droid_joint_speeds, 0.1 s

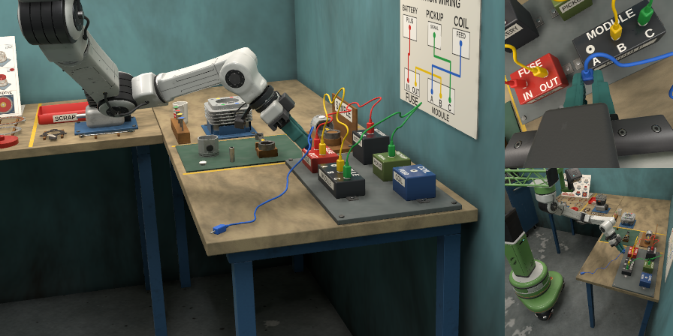R joints -64 51 83 107 -42 -67 -9, 875 -16 117, 62 -21 -76, -42 -90 -9, 14. Torso joints 457. Base. Camera 144 -1731 631, 32 90 -30, 94 -34 -5

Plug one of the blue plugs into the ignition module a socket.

[0.29, -0.21, -0.22, -0.37, 0.21, 0.39, -0.17, 1.00, 0.000, 0.000, 0.000, 0.00]
